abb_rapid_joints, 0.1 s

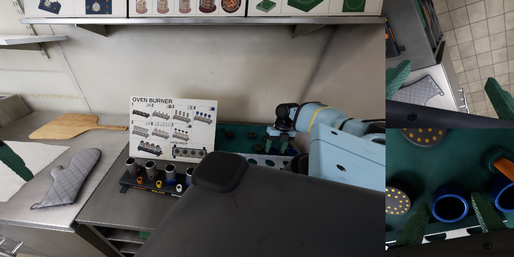R joints 116 125 -109 85 90 -87 -159, 72 -721 33, -9 15 -99, -87 -50 0, 62. L joints 143 16 -99 90 -57 91 -108, 431 31 340, 0 0 -100, 0 100 0, 110. Torso joints 470. Base. Head -55 36. Camera 121 -72 535, 46 -66 -59, -82 -57 0
T_ROB_R: MoveAbsJ [116.1,125.0,-108.9,85.1,89.9,-86.7,-159.1], vmax, fine, tool0;
T_ROB_R: g_MoveTo 62.2;
T_ROB_L: MoveAbsJ [143.1,15.9,-99.1,90.0,-56.6,91.4,-108.2], vmax, fine, tool0;
T_ROB_L: g_MoveTo 110.0;
Set_torso [470.1];
Set_base [0.0,0.0,0.0];
Set_head [-55.0,36.0];

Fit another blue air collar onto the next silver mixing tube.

T_ROB_R: MoveAbsJ [116.3,124.9,-109.8,84.8,89.9,-85.8,-159.2], vmax, fine, tool0;
Set_base [-0.1,0.1,0.0];
Set_head [-54.9,36.0];
